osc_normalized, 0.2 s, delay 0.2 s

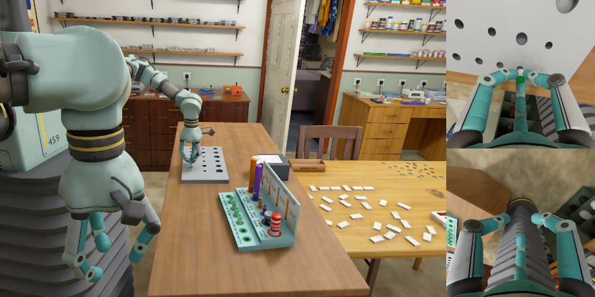R 391 -321 302, 1 0 -100, -95 -32 -1, 43, tips 0 -29 147, 26 15 147, -25 15 146. L 268 540 55, 0 0 -100, 84 -54 0, 9, tips 0 13 146, 11 -7 145, -10 -6 145. Base. Camera 579 -617 592, -14 92 -37, 98 17 4

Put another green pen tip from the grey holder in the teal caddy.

[0.000, 0.000, 0.000, 0.000, 0.000, 0.000, 0.40, 0.000, 0.000, 0.000, 0.000, 0.000, 0.000, 0.000, 0.000, 0.000, 0.109, -0.158, 0.125, 0.001, -0.002, -0.035, 1.00, 0.000, 0.000, 0.000, 0.000, 0.000, 0.000, 0.000, 0.000, 0.000, 0.000, 0.000, 0.000]
